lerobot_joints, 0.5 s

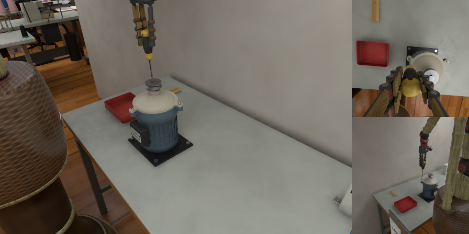R joints 0 6 30 100 0 44 -20, 541 2 385, 0 0 -100, 35 -94 0, 31. Torso joints 377. Base. Camera 278 -806 623, 33 76 -55, 90 -43 -5
{"j1.pos": -0.2, "j2.pos": 5.7, "j3.pos": 29.6, "j4.pos": 100.1, "j5.pos": 0.0, "j6.pos": 44.4, "j7.pos": -20.1, "grip.pos": 24, "t1.pos": 377.0, "forward.pos": 0.0, "left.pos": 0.0, "turn_left.pos": 0.0}

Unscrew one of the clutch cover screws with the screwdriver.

{"j1.pos": -0.9, "j2.pos": 5.7, "j3.pos": 29.7, "j4.pos": 100.0, "j5.pos": 0.1, "j6.pos": 44.7, "j7.pos": 47.5, "grip.pos": 0, "t1.pos": 377.1, "forward.pos": 0.1, "left.pos": 0.0, "turn_left.pos": 0.0}
